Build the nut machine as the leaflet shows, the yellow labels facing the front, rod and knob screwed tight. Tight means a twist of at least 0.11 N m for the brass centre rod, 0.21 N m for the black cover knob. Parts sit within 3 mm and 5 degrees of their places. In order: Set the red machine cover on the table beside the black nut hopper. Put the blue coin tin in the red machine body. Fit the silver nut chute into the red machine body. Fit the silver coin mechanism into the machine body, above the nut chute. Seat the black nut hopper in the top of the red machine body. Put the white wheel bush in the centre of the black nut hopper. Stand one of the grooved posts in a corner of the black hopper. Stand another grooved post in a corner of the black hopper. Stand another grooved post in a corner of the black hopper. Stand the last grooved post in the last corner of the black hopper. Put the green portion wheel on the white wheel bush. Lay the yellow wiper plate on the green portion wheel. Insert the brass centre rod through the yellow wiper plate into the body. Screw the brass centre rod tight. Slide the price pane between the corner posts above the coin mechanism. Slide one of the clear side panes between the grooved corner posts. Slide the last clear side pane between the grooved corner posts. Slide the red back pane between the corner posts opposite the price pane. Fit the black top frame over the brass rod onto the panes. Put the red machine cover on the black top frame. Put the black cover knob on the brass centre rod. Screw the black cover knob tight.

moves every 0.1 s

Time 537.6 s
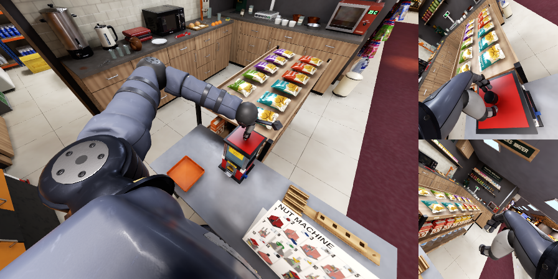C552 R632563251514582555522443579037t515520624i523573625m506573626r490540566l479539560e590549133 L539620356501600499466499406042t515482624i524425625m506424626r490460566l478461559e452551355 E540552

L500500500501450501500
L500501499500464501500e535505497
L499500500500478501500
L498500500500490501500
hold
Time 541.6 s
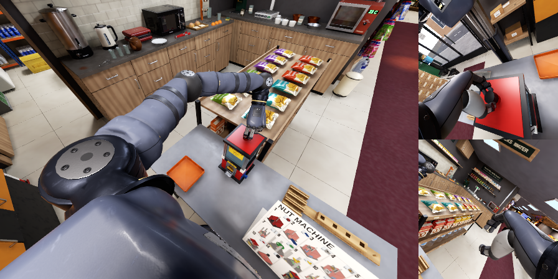C553 R632563251514582555522443580037t515520624i523573625m506573626r490540566l479539560e590550133 L539620356500600499521501598022t515472624i524434625m506436624r490457556l478458551e477559351 E540552

Lt500494498i500503499m500502499
L499499499501499500500t500501500i500499500m500499500
L499499499501498500500t500502500i500498500m500498500
L499499500501498500500t500502500i500496500m500497500
L499499501501495500500t500502500i500495500m500496500
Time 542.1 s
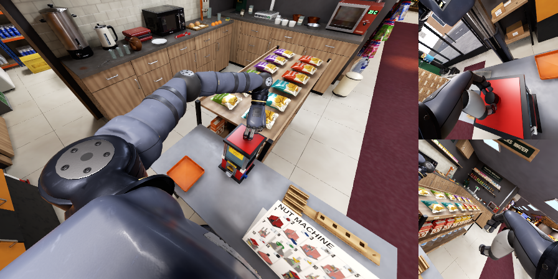C552 R632563251514582555522443579037t515520624i523573625m506573626r490540566l479539560e590550133 L539620356500600500518500598029t515477624i524431625m506433625r490457556l478458551e477558352 E540552

L500499501500489500500t500507500i500493500m500492501r500500503l500501504
L500500500500472500500r500501504l500501503e476499506
L499501500501455500500t500504500m501495500r500502507l501502505
L498500501500448500500r500501504l500500503
L498499501500446499500t500499500r500499503l500500503e447498503
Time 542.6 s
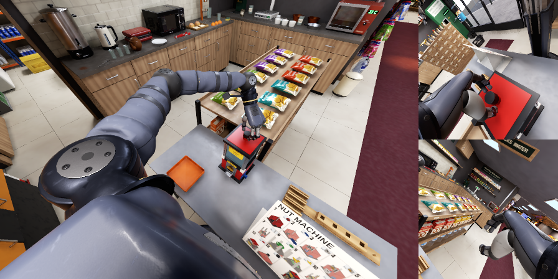C553 R632563251514582555522443579037t515520624i523573625m506573626r490540566l479539560e590550133 L539620356499600501451499587042t515483624i524425625m506425625r490459563l478460556e461559354 E540552

L499500500500447500500r500500502l500500502
L500500499500449499500r500500502e459486499
L500500499500455499500l500500501
L500499500500462499500r500501501l500500501e477481498
L500500500500465499500r500501501
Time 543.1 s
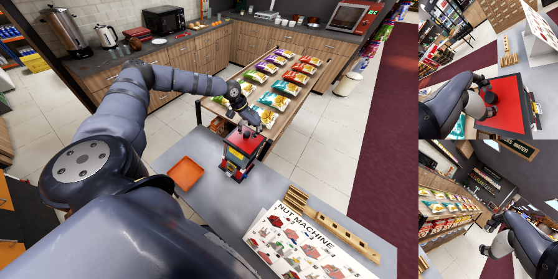C552 R632563251514582555522443579037t515520624i523573625m506573626r490540566l479539560e590550133 L539620356499600500402499521041t515482624i524425625m507425625r490459565l478460558e441551354 E540552

L500500500500467500500r500501501
L500500499500469500500l501500501e497487500
Re499500499 L500500499500470500500
L500500499500470500500l501501501
L500500500500466500500e506506502
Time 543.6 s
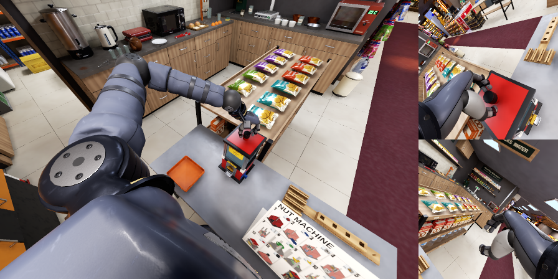C552 R632563251514582555522443579037t515520624i523573625m506573626r490540566l479539560e590550133 L539620356499600499407499463041t515482624i524425625m507425625r490460566l479461560e439548354 E540552

L501499501500461499500
L501500501501457500500e523508503
L501500501501452500500
L501500500500448500500e542506503
Re500501500 L500500500500446501500
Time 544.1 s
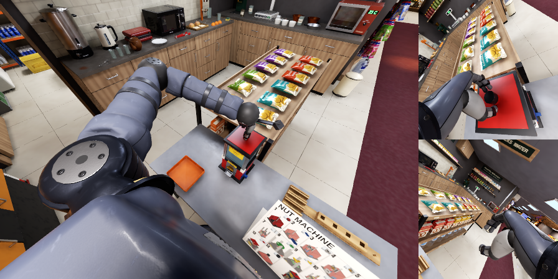C552 R632562251515582555522443579037t515520624i523573625m506573626r490540566l479539560e590549133 L539619356501600499470500405041t515482624i524425625m507425625r490460566l479461560e453551355 E540552

L500499500500452501500
L500500499500466501500
L499501499500481501500
L499500500500492501500
L499500500
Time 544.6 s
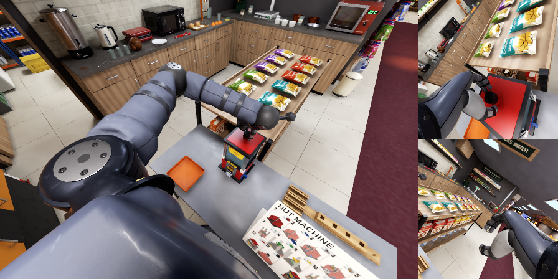C552 R632563251514582555522443579037t515520624i523573625m506573626r490540566l479539560e590550133 L539620356501600500514500401041t515482624i524425625m507425625r490460566l479461560e467554354 E540552

hold
hold
L500500500500501500500t500493500i500508500m500507500
L500500500500503500500t500497500i500502500m500501500
L500500500500505500500t501487498i499506499m499505499r500500498l500500498
